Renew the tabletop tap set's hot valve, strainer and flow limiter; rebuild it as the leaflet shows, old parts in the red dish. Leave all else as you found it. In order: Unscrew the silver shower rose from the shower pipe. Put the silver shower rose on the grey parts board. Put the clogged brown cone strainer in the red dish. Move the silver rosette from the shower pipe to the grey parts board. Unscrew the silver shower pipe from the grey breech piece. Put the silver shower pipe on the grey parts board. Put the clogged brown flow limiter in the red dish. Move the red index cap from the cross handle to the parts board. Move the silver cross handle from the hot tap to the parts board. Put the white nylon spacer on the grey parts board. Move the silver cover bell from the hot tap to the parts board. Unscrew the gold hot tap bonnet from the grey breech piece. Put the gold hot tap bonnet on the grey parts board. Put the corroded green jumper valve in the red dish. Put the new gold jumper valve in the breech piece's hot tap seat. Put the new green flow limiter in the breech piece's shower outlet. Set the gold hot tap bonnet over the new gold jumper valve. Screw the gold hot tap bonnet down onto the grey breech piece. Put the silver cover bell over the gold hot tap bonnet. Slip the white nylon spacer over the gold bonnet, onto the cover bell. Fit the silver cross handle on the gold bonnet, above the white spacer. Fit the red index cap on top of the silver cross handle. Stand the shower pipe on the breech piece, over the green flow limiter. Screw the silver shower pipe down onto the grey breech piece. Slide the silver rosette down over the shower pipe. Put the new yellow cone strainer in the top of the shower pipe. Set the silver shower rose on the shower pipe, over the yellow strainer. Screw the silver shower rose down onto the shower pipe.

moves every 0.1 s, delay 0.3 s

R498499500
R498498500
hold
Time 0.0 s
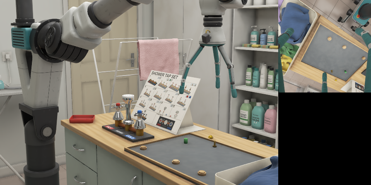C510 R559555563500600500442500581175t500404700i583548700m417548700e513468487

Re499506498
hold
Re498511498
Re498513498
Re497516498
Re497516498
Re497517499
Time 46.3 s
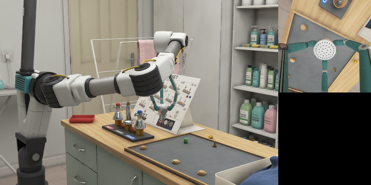C510 R526593668499600500586501552050t500469699i528516699m473516699e505548587

R549518433499528499500
R549518433499528499500
R549517433499527499500
R549517434500527499500e491506486
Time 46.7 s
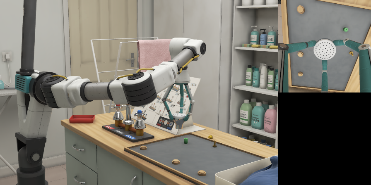C510 R544599644499600500598501520050t500469699i528516699m473516699e499554575

R549518434500527499500e495504491
R549518433499528499500e498502496
R548518434499527499500e503502502
R545517438499526499500e505501506
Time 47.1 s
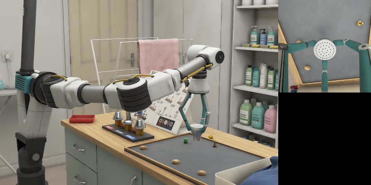C510 R560606624499600500600501491050t500469699i528516699m473516699e495558569

R540516445499523499500e508500510
R531515458499518499500e508500512
R521513471499512499500
R511509484
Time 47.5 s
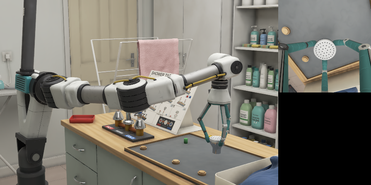C510 R575612603499600500593501463050t500469699i528516699m473516699e495558568

hold
R500500498500501499500
R499498500500501499500
hold
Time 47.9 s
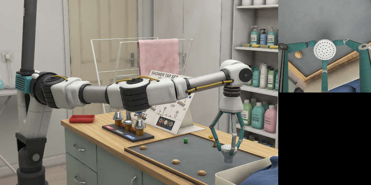C510 R582617593499600500587501451050t500469699i528516699m473516699e497558571

hold
R498502500
R498507500
R497512500t500518496i476484492
R497513501
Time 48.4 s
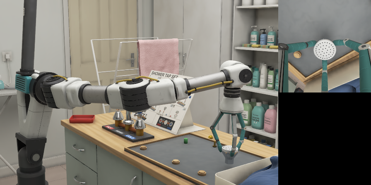C510 R583617593499600500586500450050t500469699i528516699m473516699e497559570

R498511501
R498508501t500514497i482488494m518489494
Rt500505499i494496499m506496499
Rt500499500i500501500m499500500
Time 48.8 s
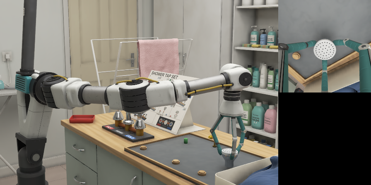C510 R583620593499600500586500450050t500469699i528516699m473516699e496560570

Rt500499500i501501500m499501500
Rt500498500i501501500m498501500
Rt500498500i502501500
Rt500494500i505503500m495502500
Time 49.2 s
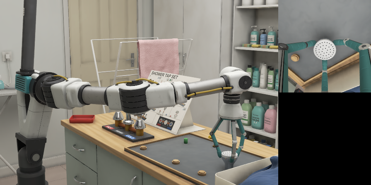C510 R583622593500600500586500450053t500468699i529516699m472517699e496560569

Rt500494500m495503500
hold
hold
R498494501
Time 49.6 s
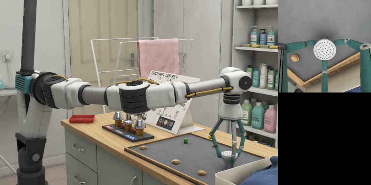C510 R583623593499600500586500450059t500464699i532518699m469518699e496560569

R498489501
R498477501
R498464501t500502500i498499500m502499500
R494448506500501500500t500508500i493496500m507496500
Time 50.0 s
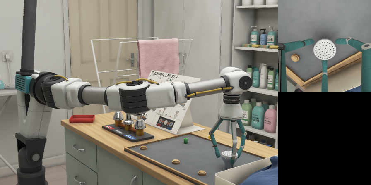C510 R583622593499600500586500450067t500460699i535520699m466520699e496560569

R489435512500502500500t500511500i490494500m510494500
R479429525500505500500t500511500i490494500m510494500
R469430537500508500500t500511500i490494500m510494500
R460442550499511500500t500503499i495497499m505497499e500486504
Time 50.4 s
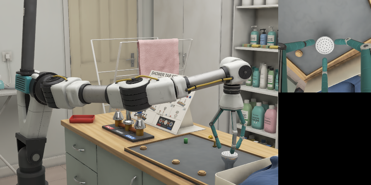C510 R583614593500600500586500450061t500463699i532518699m468519699e497558571

R453457558499513500500t500519494i476486491m524486491e500490502
R449474563499514500500t500503501i498499501m502499501e500494501
R447487566500514501500i502502503m497501503e500498501
R446495567501515501500t500504500i494497500m505497500
